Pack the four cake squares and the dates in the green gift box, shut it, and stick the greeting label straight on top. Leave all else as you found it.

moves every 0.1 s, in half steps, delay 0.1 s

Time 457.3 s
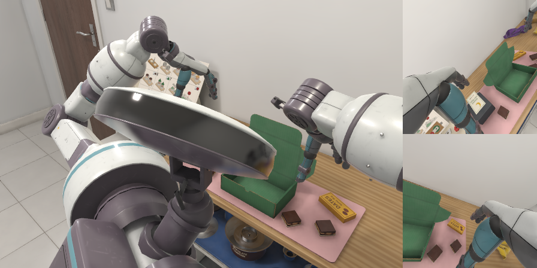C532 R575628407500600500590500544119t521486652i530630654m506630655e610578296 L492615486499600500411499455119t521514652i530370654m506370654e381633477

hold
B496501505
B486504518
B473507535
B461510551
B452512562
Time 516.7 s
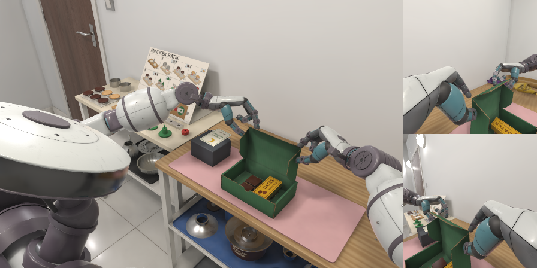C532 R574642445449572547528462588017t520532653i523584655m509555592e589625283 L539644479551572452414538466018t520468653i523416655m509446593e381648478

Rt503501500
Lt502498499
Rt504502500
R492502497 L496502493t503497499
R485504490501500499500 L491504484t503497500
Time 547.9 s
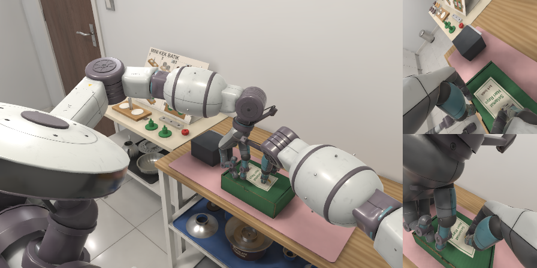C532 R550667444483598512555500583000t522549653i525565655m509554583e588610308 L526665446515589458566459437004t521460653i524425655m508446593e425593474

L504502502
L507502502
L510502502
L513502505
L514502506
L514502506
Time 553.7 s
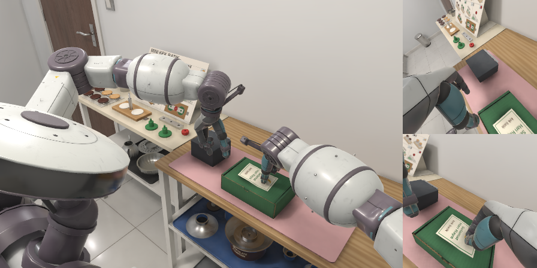C532 R550667444483598512555500583000t522549653i525565655m509554583e588610308 L505651465529593476558463428040t521483653i521401655m508446593e394585477

L442444540500520500500
L455458534499516501500
L469472523499512501500
L487486512
hold
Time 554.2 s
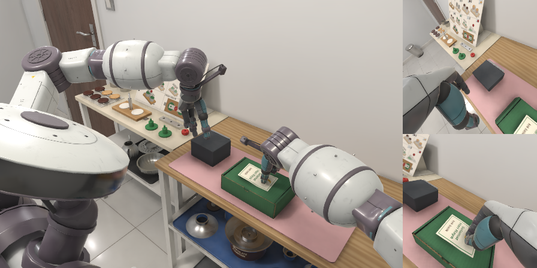C532 R550667444483598512555500583000t522549653i525565655m509554583e588610308 L494640472526592472548462421040t521483653i521401655m508446593e380585476

L503502503500500500500
hold
R503518500
R500518497
R497516497
R489514497
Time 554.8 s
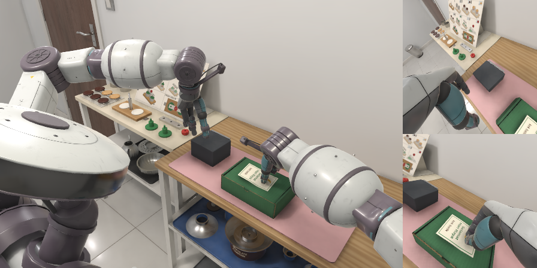C532 R550667444483598512555499583000t522550653i525566655m509554583e588610308 L494640472526592472548462421040t521483653i521401655m508446593e380585476

R480514496
R476514500
R476514503
R480514505 L501502501
R486514505
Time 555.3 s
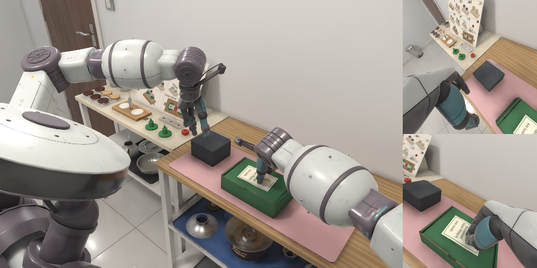C532 R546667444484598512556499583000t521550653i525565655m509554583e587610310 L494640472526592472548462421040t521483653i521401655m508446593e380585476

hold
hold
hold
R493514504
R487514509
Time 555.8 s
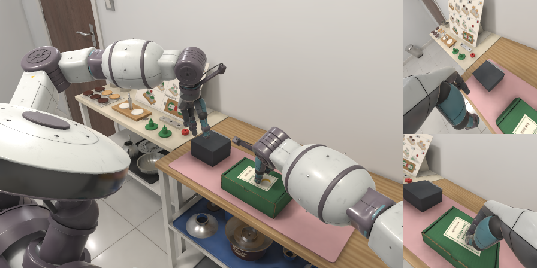C532 R545667445484598512556499583000t521550653i525565655m509554583e587610311 L495640472526592472548462421040t521483653i521401655m508446593e380585476

R477516516
R467516523
R462516527499498501500
R461516528
R466516528500500503500
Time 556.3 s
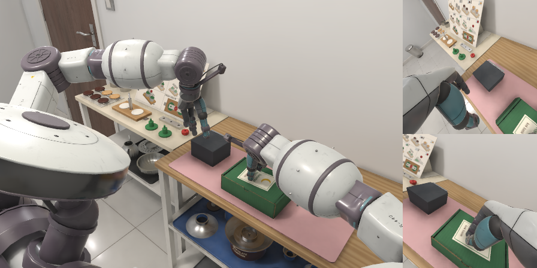C532 R537667450483598511555500584000t520550653i525565655m509554583e586611319 L494640472526592472548462421040t521483653i521401655m508446593e380585476

R469516529500500503500
R480516529
R493516528
R505516526
R512516525
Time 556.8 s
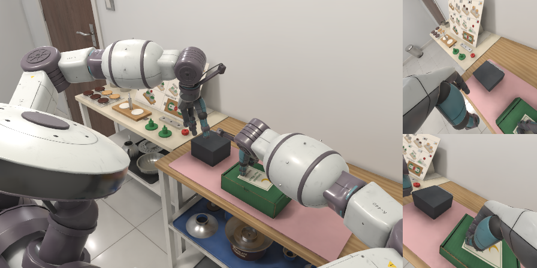C532 R534667456482598511555501584000t520549653i525565655m509554583e584611325 L494640472526592472548462421040t521483653i521401655m508446593e380585476

R516516523
R519516523
R516516520
R514518515
R508518509
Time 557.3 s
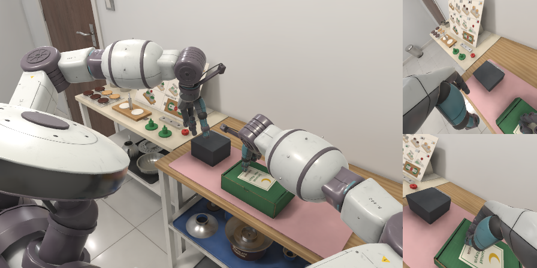C532 R537666461482598511555501584000t522547654i525564655m509554583e583612328 L494640472526592472548462421040t521483653i521401655m508446593e380585476

Rt500507498
hold
R504518504
hold
R507518502
R513516496
R523516490
R535516482501502499500
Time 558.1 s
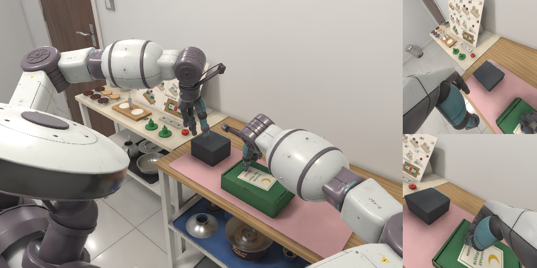C532 R538666461482598511555501584000t523548654i525564655m509554583e583613327 L494640472526592472548462421040t521483653i521401655m508446593e380585476

R539514475
R539514469
R539514469
R539514469499500499500
R538514468
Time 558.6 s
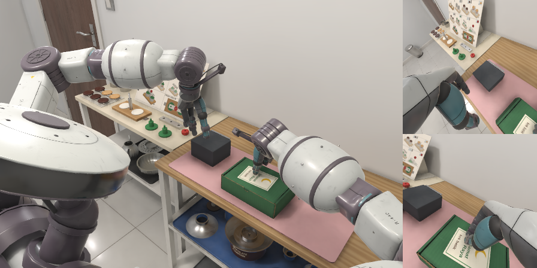C532 R547666454482598512556499583000t523550653i525565655m509554583e586614317 L494640472526592472548462421040t521483653i521401655m508446593e380585476

R537514466
R531512466
R523512465
R514514468
R508512476
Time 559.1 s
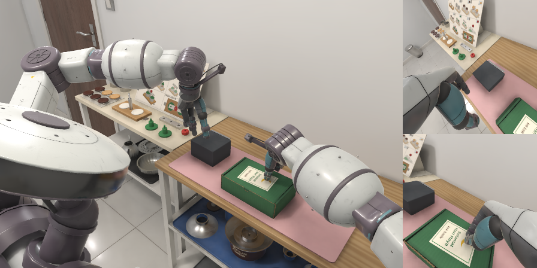C532 R554666447483598512556499583000t522550653i525565655m509554583e588615309 L494640472526592472548462421040t521483653i521401655m508446593e380585476

R503512486
R500514494
hold
hold
hold
hold
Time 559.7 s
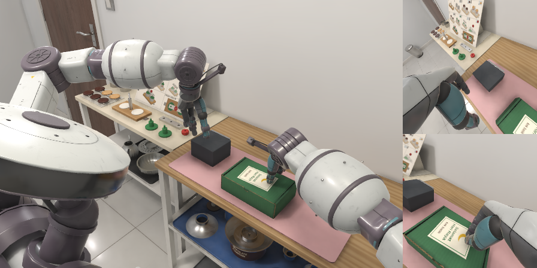C532 R555667444483598512556499583000t522550653i525566655m509554583e588616306 L494640472526592472548462421040t521483653i521401655m508446593e380585476

R502500496t500501499i500497499m500500501
R502484493t499488501i498512501m500500504
R501460480t500477501i497526501m500500507
R500438462t500471500i497529500m500500508e503470465
R499430441i498521498m500499504e504464442
R501434425m500500503
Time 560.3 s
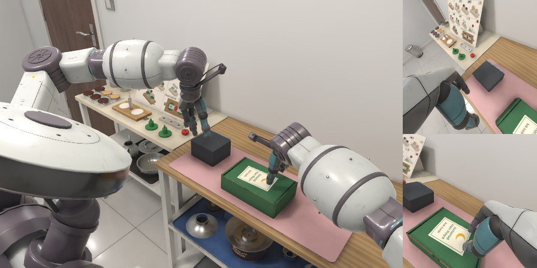C532 R555657438483598512556499583028t522524654i522592656m509554591e589610298 L495640472526592472548462421040t521483653i521401655m508446593e380585476

R502438417
R502440417
R502438417
R502442419e493478422
R500452435e492480439
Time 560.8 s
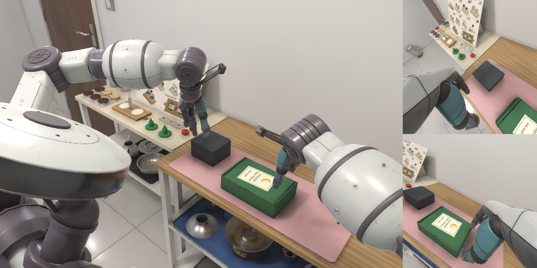C532 R555643418483598513556499583038t521518653i522598654m509554593e588606282 L495640472526592472548462421040t521483653i521401655m508446593e380585476

R500468456e493488460
R499486479
hold
hold
hold
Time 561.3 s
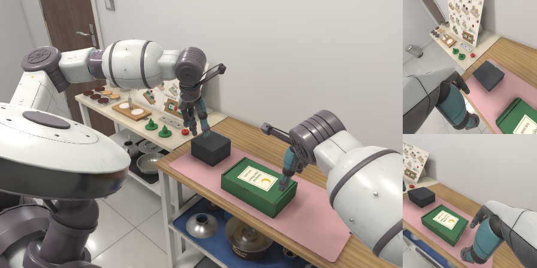C532 R555635408483598512556499583038t521518653i522598654m509554593e587604272 L495640472526592472548462421040t521483653i521401655m508446593e380585476

hold
hold
hold
hold
hold
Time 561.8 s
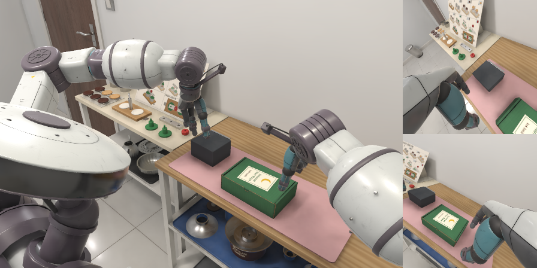C532 R555635408483598512556500583038t521518653i522598654m509554593e587604272 L495640472526592472548462421040t521483653i521401655m508446593e380585476

hold
hold
hold
hold
hold
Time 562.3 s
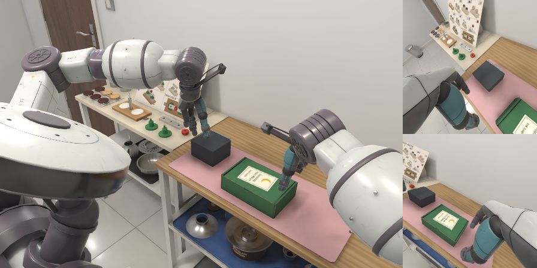C532 R555635408483598512556500583038t521518653i522598654m509554593e587604272 L495640472526592472548462421040t521483653i521401655m508446593e380585476

done
